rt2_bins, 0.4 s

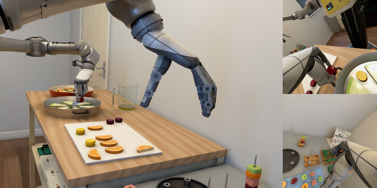R 502 -663 272, 0 0 -100, 71 -71 0, 104, tips 9 -10 133, 25 112 135, 7 113 135, -11 113 131. L 546 148 109, 0 -1 -100, 58 82 -1, 17, tips 15 -28 134, 16 -73 135, 7 -48 68, -11 -47 60. Base. Camera 187 -1065 385, 49 85 -19, 87 -49 7

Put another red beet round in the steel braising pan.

0 128 128 128 128 128 128 0 128 128 128 128 128 128 128 128 128 128 128 128 144 201 127 129 128 136 250 128 128 128 128 128 128 128 128 128 128 128 128 128 128 128
